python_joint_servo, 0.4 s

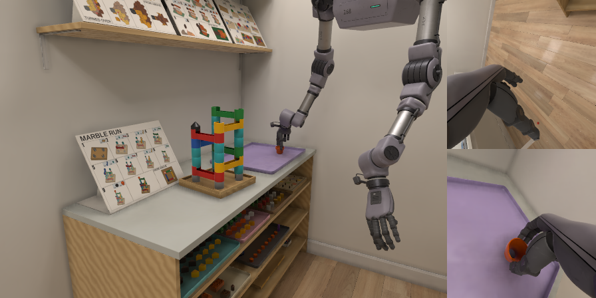R joints -30 19 51 -16 -45 142, -27 -558 786, 0 0 -100, -53 -85 0, 49, tips 15 14 124, 23 78 126, 5 77 125, -11 40 66, -27 38 59. L joints 9 9 39 147 37 -152, 323 352 746, -40 37 -84, -91 -28 31, 96, tips 15 12 123, 26 -105 124, 5 -106 125, -16 -106 122, -40 -102 103. Torso joints 720. Base. Camera 1189 841 1224, -49 -84 -24, -86 51 0
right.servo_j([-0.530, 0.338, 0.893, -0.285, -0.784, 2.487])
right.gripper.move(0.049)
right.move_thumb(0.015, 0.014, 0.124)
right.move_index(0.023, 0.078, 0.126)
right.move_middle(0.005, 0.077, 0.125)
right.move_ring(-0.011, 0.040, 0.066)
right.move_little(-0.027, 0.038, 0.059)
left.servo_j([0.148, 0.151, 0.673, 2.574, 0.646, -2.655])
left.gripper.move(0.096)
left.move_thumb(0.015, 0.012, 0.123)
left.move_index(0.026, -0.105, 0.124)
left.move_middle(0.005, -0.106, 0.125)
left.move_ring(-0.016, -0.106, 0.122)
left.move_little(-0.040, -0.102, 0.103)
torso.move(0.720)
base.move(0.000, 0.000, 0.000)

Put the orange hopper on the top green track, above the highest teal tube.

right.servo_j([-0.672, 0.388, 1.164, -0.202, -0.923, 2.465])
right.gripper.move(0.031)
right.move_thumb(0.016, 0.036, 0.120)
right.move_index(0.022, 0.067, 0.123)
right.move_middle(0.005, 0.066, 0.122)
right.move_ring(-0.011, 0.040, 0.061)
right.move_little(-0.027, 0.038, 0.056)
left.servo_j([0.148, 0.150, 0.673, 2.573, 0.646, -2.654])
